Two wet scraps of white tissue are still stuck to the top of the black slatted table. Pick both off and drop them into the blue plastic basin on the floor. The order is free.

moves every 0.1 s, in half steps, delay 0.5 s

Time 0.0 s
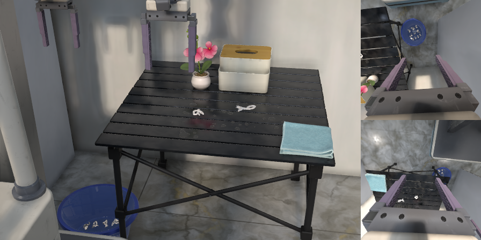C527 R492590479500600500402500518080e517458484 L414605562500600500402500518080e403470548

hold
R508502515500504500500 L495496497
R524508537500512500497 L490490489
R545514566500522500500 L481482481
R561518590500532500500 L472476474
R571522606500538500500 L464468467
R577522615500542500495 L460464462
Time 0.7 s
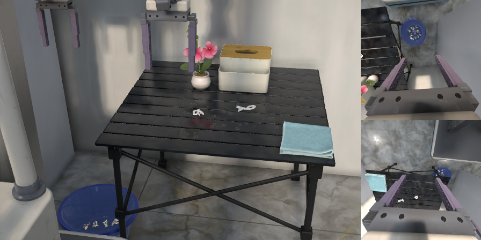C527 R492590479500600500402500519080e517457484 L414605562500600500402500518080e403470548

R577524619500542500500 L455460458
R579524619500542500500 L453458457
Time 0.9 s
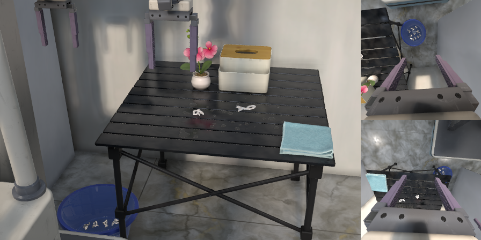C527 R494591482500600500402500522077e516457486 L413604561500600500402500518080e403469548

R579524619502542500500 L452458455
R579524619502542500496 L454458455
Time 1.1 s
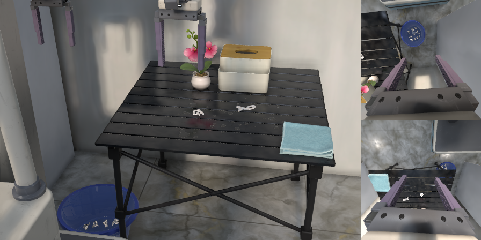C527 R501593492500600500406500534077e513457497 L410601558500600500402500518080e402466547

R579524619502542500500 L454458455
R580522621500542500500 L454458455
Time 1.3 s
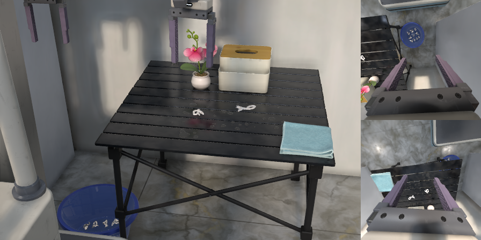C527 R505595499500600500409500542072e511457500 L408599555500600500402500518080e401464547

R580522621500542498500 L455458457
R580524621500542498496 L455458457
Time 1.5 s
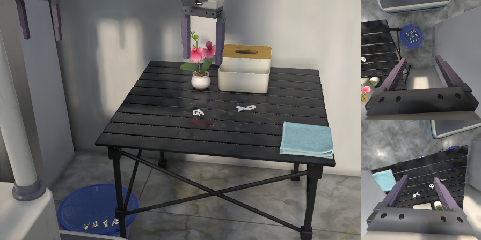C527 R512597509500600499415500552072e509459506 L404596552500600500402500518080e400460546

R579524619500542498500 L455460458
R579524619502542500500 L460464462
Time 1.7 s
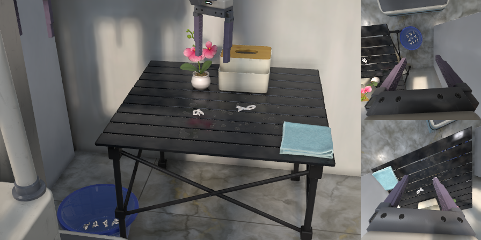C527 R518599519500600500422500562068e508462511 L400592548500600500402500518080e398456545

R572520608502538500500 L467470469
R561516590502532500500 L474478476
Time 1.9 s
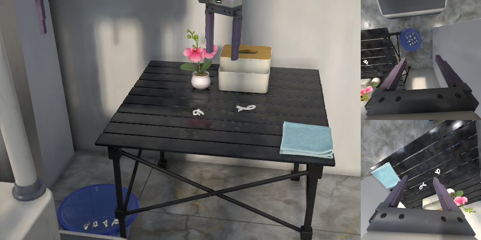C527 R526601531500600500431500573068e506468517 L396588543500600500402500518080e396451544

R542510562502522498500 L483486482
R526506534 L491492491
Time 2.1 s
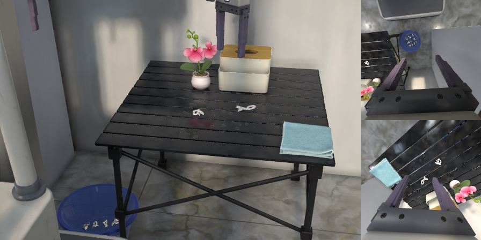C527 R532603541500600499441501580064e506475520 L392585540500600500402500518080e394448543

hold
hold
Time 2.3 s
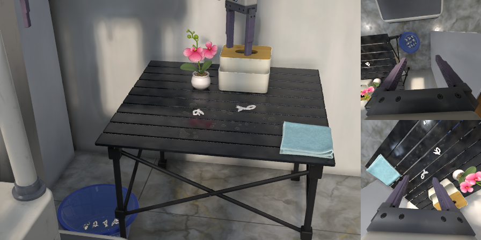C527 R538605550499600499450500587064e505483522 L389582537500600500402500518080e393445542

hold
R500498502
